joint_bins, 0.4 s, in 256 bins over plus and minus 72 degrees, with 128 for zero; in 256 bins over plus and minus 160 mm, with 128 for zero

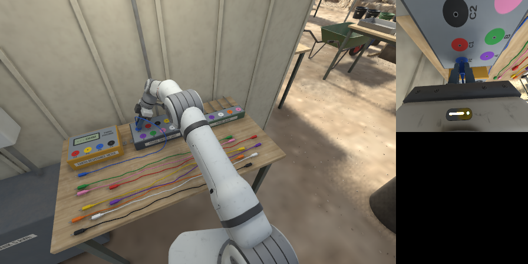R joints -22 65 51 34 65 -101, 700 387 88, -15 49 -86, -95 -31 -2, 12. Torso joints 500. Base. Camera 3 142 732, 69 -7 -72, -9 -100 0

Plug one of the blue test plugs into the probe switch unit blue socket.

128 129 128 128 128 128 0 128 128 128 128
